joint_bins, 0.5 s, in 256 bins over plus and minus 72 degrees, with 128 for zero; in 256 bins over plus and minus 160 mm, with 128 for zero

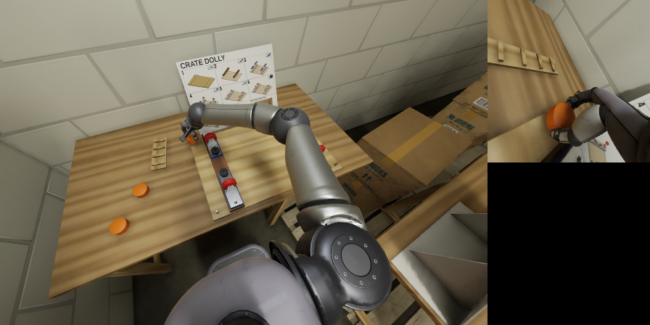R joints 91 23 74 71 -104 -42 33, 639 -7 56, 0 0 -100, 91 41 0, 42, tips 13 12 105, 20 66 105, 6 68 105, -8 36 47. Torso joints 733. Base. Head -23 57. Camera 116 -28 592, 50 -21 -84, -39 -92 0

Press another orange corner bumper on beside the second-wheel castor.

126 127 127 126 127 130 128 87 128 128 128 128 128 128 128 128 128 128 128 128 128 128 128 128 128 128
